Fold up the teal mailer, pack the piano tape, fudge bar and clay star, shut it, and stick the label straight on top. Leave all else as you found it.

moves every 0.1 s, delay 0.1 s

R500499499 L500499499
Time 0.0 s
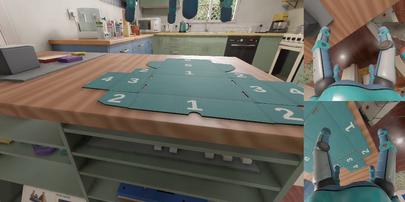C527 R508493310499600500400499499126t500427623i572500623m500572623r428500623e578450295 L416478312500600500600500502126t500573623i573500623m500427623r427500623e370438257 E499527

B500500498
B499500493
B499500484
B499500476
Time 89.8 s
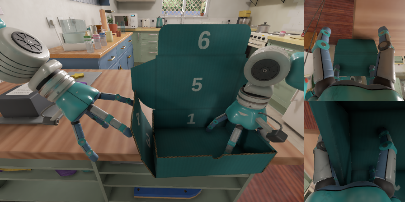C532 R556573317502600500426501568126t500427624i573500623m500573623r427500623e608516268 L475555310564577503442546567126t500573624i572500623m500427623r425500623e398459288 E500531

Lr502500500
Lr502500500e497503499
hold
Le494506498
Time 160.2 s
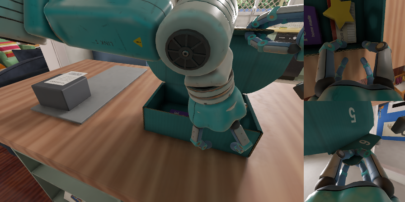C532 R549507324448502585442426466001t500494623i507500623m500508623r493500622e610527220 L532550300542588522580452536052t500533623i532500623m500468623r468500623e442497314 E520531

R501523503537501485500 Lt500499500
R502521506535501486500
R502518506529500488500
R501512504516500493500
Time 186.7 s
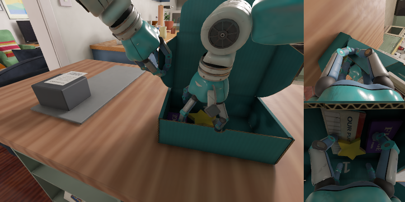C532 R531554324504597523449482584100t500443623i558500623m500557624r444500623e583486267 L504528337552575540499453588001t500507622i507500622m500492623r493500622e426436313 E520531

R502501499t500495500i498500501m500505500r494500500
R502497499500500500500t500484499i509500501m500514499r486500500
R501492497498500500500t500483500i514500501m500515500r485500500 Li465499463r536499460
R499493494495500500500t500489499i514500499m500510499 Li465499463m499533473r536499460
R498497491492499501500t500497500i506500499 Li465499463m499533473r536499460
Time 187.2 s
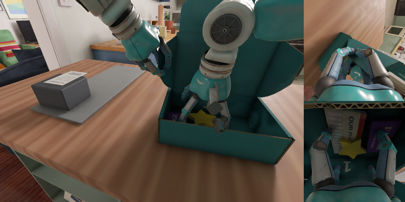C532 R531553323504598520449484585126t500427623i570500624m500571623r429500623e584486267 L504528337552575540499453588001t500507622i507500622m500492623r493500622e426436312 E520531

R498500489491499502500t500501500 Li465499463m499533473r536499460
R499501489490500502500 Li465499463m499533473r536499460
R498501489490500502500 Li465499463m499533473r536499460
R497501490491500501500 Li465499463m499533473r536499460
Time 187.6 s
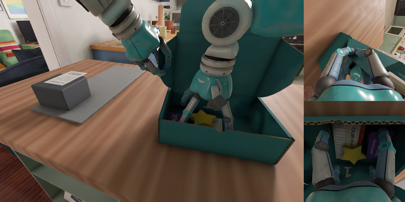C532 R530554319501600506449495586126t500427623i573500623m500572623r427500623e583486267 L504528337552575540499453588001t500507622i507500622m500492623r493500622e426436312 E520531

R499500493495499501500 Li465499463m499533473r536499460
Li465499463m499532473r536499460
R500499499500500500500 Li465499463m499532473r536499460
Li464499463r536499460
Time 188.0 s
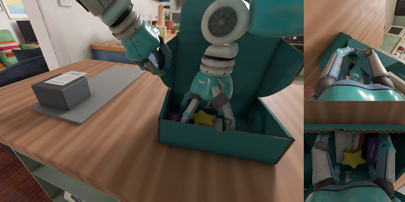C532 R530554316499600500448500585126t500427623i573500623m500572623r427500623e582488267 L504528337552575540499453588001t500507622i507500622m500492623r493500622e426436313 E520531

Li464499463m499532474r536499460
R500498499m500505498r494500498 Lt500478484i464499463m499532474r536499460
Rm500506497r494500497 Li464499463m499532474r536499460
Rr496500498 Li464499463m499532474r536499460
Rm500504498r498500498 Li464499463m499532474r536499460
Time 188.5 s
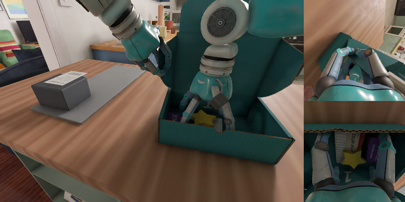C532 R530554316500600500448500585126t500427623i573500623m500576622r423500622e582488267 L504528337552575540499453588001t500507622i507500622m500492623r493500622e426436313 E520531

Rr498500498 Li464499463m499532474r536499460
Rr498500499 Li464499463m499532474r536499459
Li464499463m499532474r536499459
Rm500501500 Li464498463m499532474r536499459
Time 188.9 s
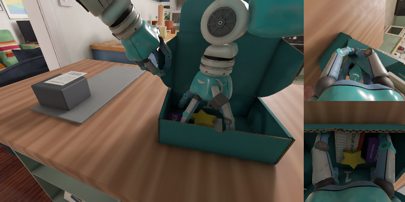C532 R530554316500600500448500585126t500427623i573500623m500580620r420500620e582487267 L504528337552575540499453588001t500507622i507500622m500492623r493500622e426436312 E520531

Li464498462m499532474r536499459
Li464498462m499532474r536499459
Li464498462m499532474r536499459
Li464498462m499532474r536499459
Li464498462m499532474r536499459
R500499499 Li464498462m499532474r536499458
R500504500e497500501 Li464498462m499532474r536499458
R500509501 Li464498462m499532474r536499458
R500509500 Li464498462m499532475r536499459
R500508499 Li464498462m499532475r536499458
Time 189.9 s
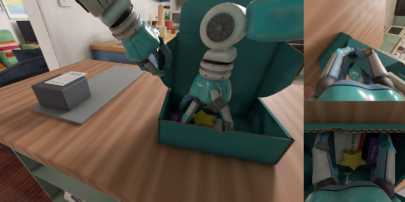C532 R530557317500600500448500586126t500427623i573500623m500580620r420500620e581489267 L504529337552575540499453588001t500507622i507500622m500492623r493500622e426436313 E520531

R500507499 Li464498462m499532475r536499458
R500507499 Li464498462m499532474r536498458
R500504499 Li464498462m499532474r536498458
Li464498462m499532475r536498458
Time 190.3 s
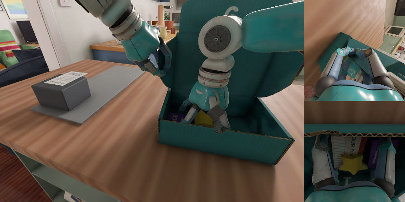C532 R530561317500600500448500585126t500427623i573500623m500580620r420500620e580490267 L504529337552575540499453588001t500507622i507500622m500492624r493500622e426436313 E520531

Li464498462m499532475r536498458
Li464498462m499532475r536498458
Ri501500499m500495502 Li464498462m499532475r536498458
Rm500498501 Li464498462m499532475r536498458
Rm500498501 Li464498462m499532475r536498458
Ri499500500m500498500 Li464498462m499532475r536498458
Ri498500500m500499500 Li464498462m499532475r536498458
Ri498500501m500498501 Li464498462m499532475r536498458
Rm500497501 Li464498462m499531475r536498458
Rm500498501 Li464498461r536498457
Ri499500500 Li464498461m499531475r536498457
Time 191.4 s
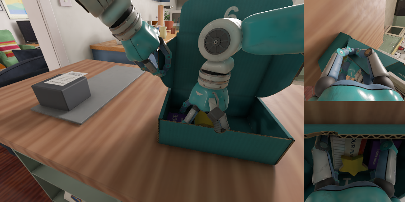C532 R530561317500600500448500585126t500427623i572500623m500575622r420500620e580491267 L504529337552575540499453588001t500507622i507500622m500492624r493500622e426436313 E520531

Rm500498500 Li464498461m499531475r537498457
Rm500499500 Li464498461m499531475r537498457
Rm500499500 Li464498461m499531475r537498457
Rm500498501 Li464498461m499531475r537498457
Ri500500499 Li464498461m499531475r537498457
Li464498461m499531475r537498457
Ri499500500m500499500 Li464498461m499531475r537498457
Ri498500500 Li464498461m499531475r537498457
Rm500499500 Li464498461m499531475r537498456
Ri498500500m500499500 Li464498461m499531475r537498456
Rm500498500 Li464498461m499531475r537498456
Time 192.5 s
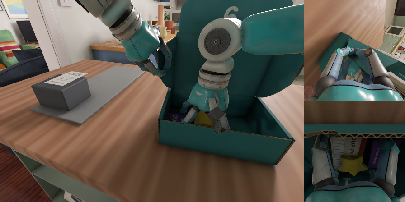C532 R530561317500600500448500585126t500427623i568500623m500570623r420500620e580491267 L504529337552575540499453588001t500507622i507500622m500492624r493500622e426436313 E520531

Li464498461m499531475r537498456
Rm500498500 Lt500478485i464498461m499531476r537498457
Rm500497500 Li464498461m499531476r537498457
Rm500497501 Li464498461m499531475r537498456
Ri500500501m500496501 Lt500478484i464498461m499531475r537498456
Ri499500501m500494501 Li464498461m499531476r537498456
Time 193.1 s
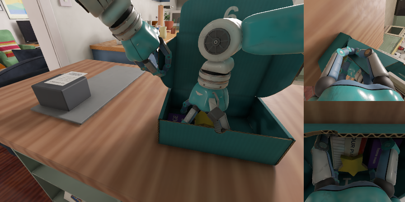C532 R530561317500600500448500585126t500427623i568500623m500568623r420500620e580491267 L504529337552575540499453588001t500507623i507500622m500492624r493500622e426436313 E520531

Ri498500501m500495501 Li464498461m499531476r537498456
Ri496500501 Li464498461m499531476r537498456
R500498500i495500501 Li464498461m499531476r537498456
R500498501 Li464498461m499531476r537498456
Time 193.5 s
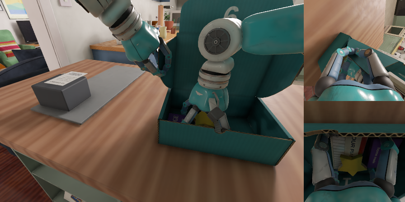C532 R530561317500600500448500585125t500427623i569500623m500566623r420500620e580491267 L504529337552575540499453588001t500507623i507500622m500492624r493500622e426436313 E520531

R501498501 Li464498461m499531476r537498456
R503498501 Li464498461m499531476r537498456
R505498501 Li464498461m499531476r537498456
R507499501 Li464498461m499531476r537498456
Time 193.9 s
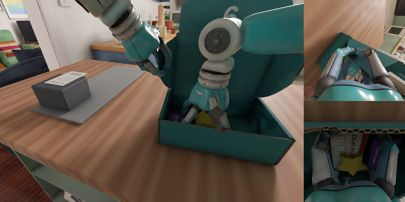C532 R531561318500600500448500585125t500427623i568500623m500566623r420500620e580491267 L504529337552575540499453588001t500507623i507500622m500492624r493500622e426436313 E520531

R508499502 Li464498461m499531476r537498456
R509498502 Li464498461m499531476r537498456
R509498501 Li464498461m499531476r537498456
R509498501 Li464498461m499531476r537498456
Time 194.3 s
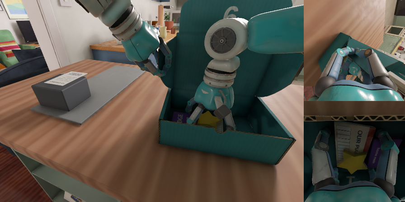C532 R534561319500600500448500585125t500427623i568500623m500566623r420500620e582491266 L504529337552575540499453588001t500507623i507500622m500492624r493500622e426436313 E520531

R509499501 Li464498461m499531476r537498456
R508499500 Li464498460m499531476r537498455
R506498500 Li464498460m499531476r537498455
Li464498460m499531476r537498455
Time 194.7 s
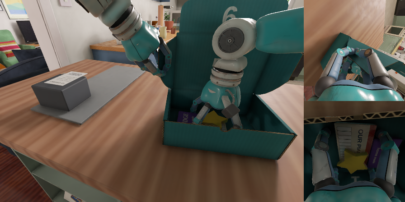C532 R538561319500600500448500586125t500427623i568500623m500566623r420500620e584490266 L504529337552575540499453588001t500507623i507500622m500492624r493500622e426436313 E520531

Li464498460m499531476r537498455
Li464498460m499531476r537498455
Li464498460m499530476r537498455
Rt500498499i500500501 Li464498460m499530476r537498455
Rt500506502 Li464498460m499530476r537498455
Ri499500500 Li464498460m499530476r537498455
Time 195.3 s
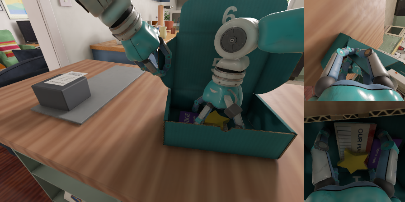C532 R539561320500600500448500585125t500428623i569500623m500566623r420500620e584490266 L504529337552575540499453588001t500507623i507500622m500492624r493500622e426436313 E520531

Rt500506502i499500500 Li464498461m499530477r537498455
R500499499t500504502 Li464498461m499530477r537498455
Rt500504501 Li464498461m499530477r537498455
Rt500503501i498500500 Li464498460m499530477r537498455
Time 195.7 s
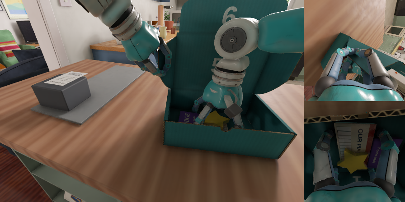C532 R539561320500600500448500585119t500433625i570500623m500565623r420500620e584490266 L504529337552575540499453588001t500507623i507500622m500492624r493500622e426436313 E520531

Rt500501500 Li464498460m499530477r537498455
Li464498460m499530477r537498455
Li464498460m499530477r537498455
Li464498460m499530477r537498455
Li464498460m499530477r537498455
Li464498460m499530477r537498455
Rt500495498i498500501 Li464498460m499530477r537498454
Rt500502501i497500502 Li464498460m499530477r537498454
Li464498460m499530477r537498454
Rt500504501i496500502 Li464498460m499530477r537498454
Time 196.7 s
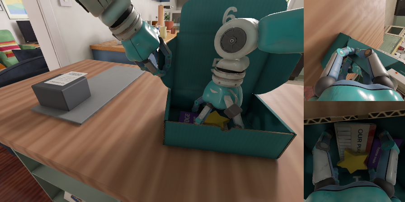C532 R539561320500600500448500585119t500433625i569500623m500565623r420500620e584490266 L504529337552575540499453588001t500507623i507500622m500492624r493500622e426436313 E520531

Rt500501500i495500501 Li464498460m499530477r537498454
Ri497500501 Lt500479484i464498460m499530477r537498454
Ri498500500 Li464498460m499530477r537498454
Li464498460m499530477r537498454
Li464498460m499530477r537498454
Li464498460m499530477r537498454
Lt500479485i464498460m499530477r537498454
Li464498460m499530477r537498454
Li464498460m499530478r537498454
Rt500495498 Li464498460m499530478r537498454
Rt500503501 Li464498460m499530477r537498454
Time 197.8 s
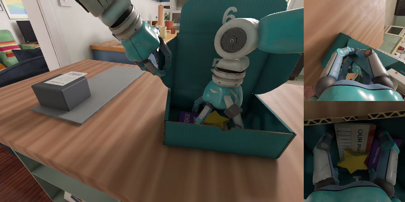C532 R539561320500600500448500585120t500432624i569500623m500565623r420500620e584490266 L504529337552575540499453588001t500507623i507500622m500492624r493500622e426436313 E520531

Ri497500501 Li464498460m499530477r537498454
Rt500504501i496500501 Li464498460m499530477r537498454
Ri495500502 Li464498460m499530477r537498454
Ri494500502 Li464498460m499530477r537498454
Li464498460m499530478r537498454
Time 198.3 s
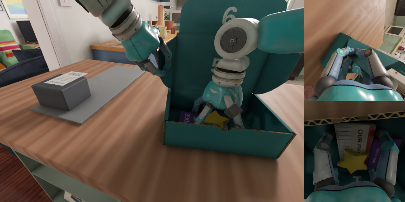C532 R539561320500600500448500585117t500435625i568500623m500566623r420500620e584490266 L504529337552575540499453588001t500507623i507500622m500492624r493500622e426436313 E520531

Ri495500501 Li464498460m499530478r537498454
Li464498460m499530478r537498454
Li464498460m499530477r537498453
Li464498460m499530477r537498453
Li464498460m499530477r537498453
Li464498460m499530477r537498453
R499498499500500499500 Li464498460m499530477r537498453
R499497499500500497500 Li464498460m499530477r537498453
R499495499500500496500 Li464498460m499530477r537498453
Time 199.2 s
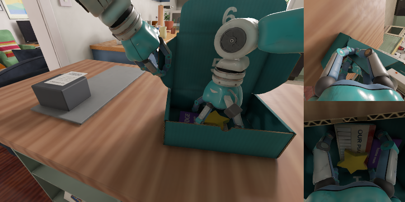C532 R539561320500600499448501585117t500435625i567500623m500566623r420500620e584490266 L504529337552575540499453588001t500507623i507500622m500492624r493500622e426436313 E520531

R499496499500500497500 Li464498460m499530477r537498453
Li464498460m499530478r537498453
Li464498460m499530478r537498453
Li464498460m499530478r537498453
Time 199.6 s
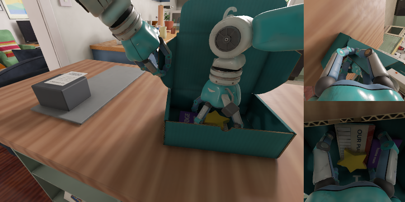C532 R539560319505600499448503585117t500436625i567500623m500566623r420500620e583489267 L504529337552575540499453588001t500507623i507500622m500492624r493500622e426436313 E520531

Rt500495498i501500500 Li464498460m499530477r537498453
Rt500503501i502500500 Li464498460m499530477r537498453
Rt500504501 Li464498460m499530478r537498453
Ri499500500 Li464498460m499530478r537498453
Li464498460m499530478r537498453
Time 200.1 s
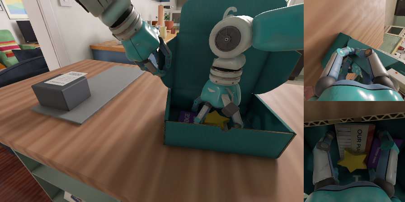C532 R539560319504600499448503585115t500437626i570500623m500565623r420500620e583489267 L504529337552575540499453588001t500507623i507500622m500492624r493500622e426436313 E520531

Rt500501500 Li464498460m499530478r537498453
Rt500501500i496500501 Li464498460m499530478r537498453
Li464498460m499530478r537498453
Li464498460m499530478r537498453
Li464498460m499530478r537498453
Li464498460m499530478r537498453
Li464498460m499530478r537498453
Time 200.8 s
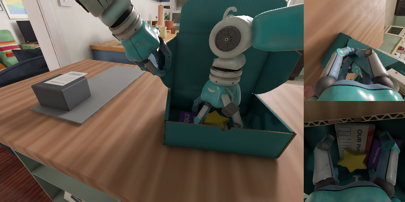C532 R539560319504600499448503585112t500440626i569500623m500565623r420500620e583489267 L504529337552575540499453588001t500507623i507500622m500492624r493500622e426436313 E520531

Li464498460m499530478r537498453
Rt500496498i499500501m500501500r512500504 Li464498460m499530478r537498453
Rt500504498r519500504 Li464498460m499530478r537498453
Rt500505498 Lt500480486i464498460m499530478r537498453
Rt500506499i499500500r512500500 Li464498460m499530478r537498453
Rt500504499r511500499 Li464497460m499530478r537498453
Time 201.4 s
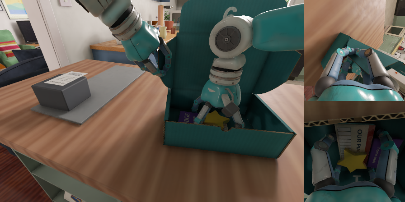C532 R539560319504600499448503585110t500443624i569500623m500567623r439500624e583489267 L504529337552575540499453588002t500507623i507500622m500492624r493500622e426436313 E520531

Rt500504500r511500500 Li464497460m499530478r537498453
Rt500503500r499500500 Li464497460m499530478r537498453
Rt500503500 Li464497460m499530478r537498453
Rt500504500 Li464497460m499530478r537498453
Rt500495500i493500502m500494501r506500500 Li464497460m499530478r537498453
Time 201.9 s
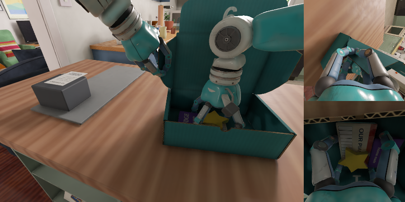C532 R539560319504600499448503585106t500448623i570500623m500567623r442500623e583489267 L504529337552575540499453588002t500507623i507500622m500492624r493500622e426436313 E520531

Rt500499501i486500504m500487503r514500501 Li464497460m499530478r537498453
Rt500505501i481500504m500481503r519500500 Li464497460m499530478r537498453
Ri481500504r517500500 Li464497460m499530478r537498453
Ri482500503 Li464497460m499530478r537498453
Ri482500503m500483502r516500499 Li464497460m499530478r537498453
Li464497459m499530478r537498453
Li464497459m499530478r537498453
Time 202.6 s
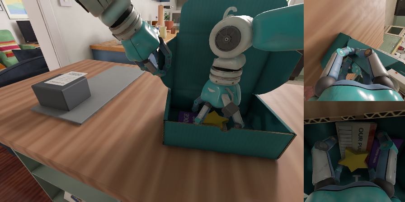C532 R539560319504600499448503586103t500448624i566500624m500564624r447500623e583489267 L504529337552575540499453588001t500507623i507500622m500492624r493500622e426436313 E520531

Li464497459m499530478r537498453
Li464497460m499530478r537498453
Li464497460m499530478r537498453
Li464497459m499530478r537498453
Li464497459m499530478r537498453
Li464497459m499530478r537498453
Ri482501503 Li464497459m499530478r537498453
R500497500i482501503r516501500 Li464497459m499530478r537498453
R500496501i482501503r516501500 Li464497459m499530478r537498453
R500496504500498500500i482501503r516501500 Li464497459m499530478r537498453
R499497505500497500500i482501503r515501500 Li464497459m499530478r537498453
R499498506500497500500i482501503r515501500 Li464497459m499530478r537498453
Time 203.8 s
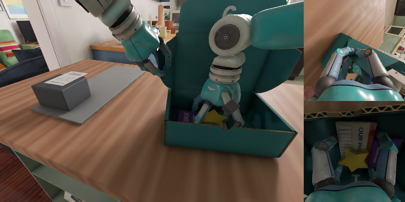C532 R539560321504600499447503585103t500448624i566500624m500564624r447500624e582489267 L504529337552575540499453588002t500507623i507500622m500492624r493500622e426436313 E520531

R499498506500497500500i482501503r516501500 Li464497459m499530478r537498453
R499499505i482501503r516501500 L500498499500500499500i464497459m499530478r537498453
R499500503501499500500i482501503r516501499 Li464497459m499530478r537498453
Ri482501503r516501499 Li464497459m499530478r537498453
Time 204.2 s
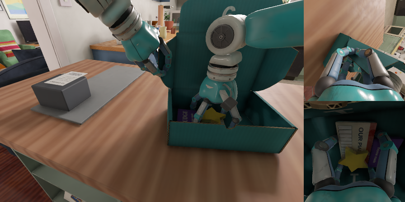C532 R539560323505600499444504583103t500448624i566500624m500564624r447500624e579489268 L504529337553575540499453588002t500507623i507500622m500492624r493500622e426437313 E520531

R500499499500499500500i482501503r516501499 Li464497459m499530478r537498453
Ri482501503r515501500 Li464497459m499530478r537498453
Ri482501503r515501500 Li464497459m499530478r537498453
Ri482501503r515501500 Li464497459m499530478r537498453
R499499498500501500500i482501503m501483502r515501499 Li464497459m499530478r537498453
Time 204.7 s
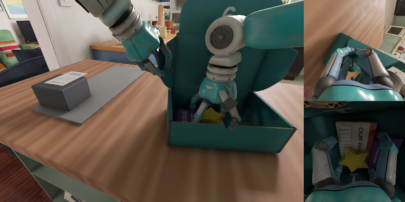C532 R539560324505600499443503582103t500448624i566500624m500564624r447500624e579489268 L504529337552575540499453588002t500507623i507500622m500492624r493500622e426436313 E520531

R498499496500502500500i482501503m501483502r516501499 L499498498i464497459r537498453
R496499493500504500500i482502503r516501500 L499498497i464497459r537498453
R494499491500506500500i482502503r515501500 L498498496i464497459m499530478r537498453
R492499490500507500500i482502503r515502500 L498498495i464497459m499530478r537498453
